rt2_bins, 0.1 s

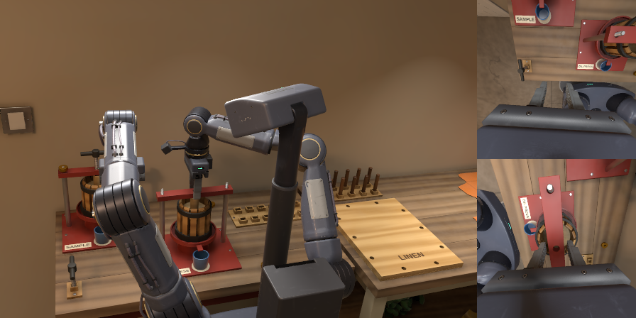R 430 66 210, 0 1 -100, 100 -1 0, 42. L 331 284 260, 0 0 -100, -7 -100 0, 38. Base. Camera -809 387 988, 83 -30 -46, -31 -95 7

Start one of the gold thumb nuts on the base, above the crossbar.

0 127 123 136 128 128 128 158 127 116 122 128 128 132 151 128 128 128
